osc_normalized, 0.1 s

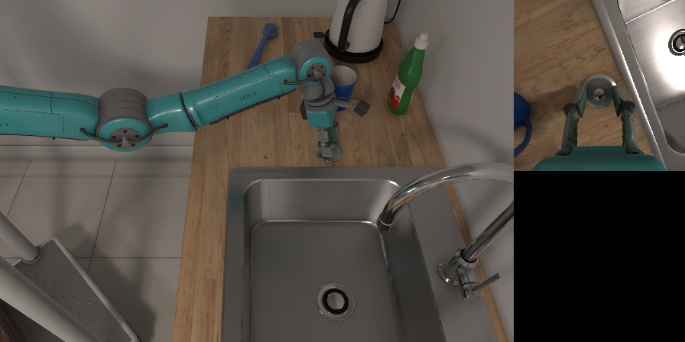R 1013 -494 940, 13 -30 -95, -92 -39 0, 43. Camera 434 -804 1683, 43 41 -81, 70 -71 1

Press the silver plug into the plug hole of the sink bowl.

[0.000, 0.000, 0.000, 0.000, 0.000, 0.000, 0.94]
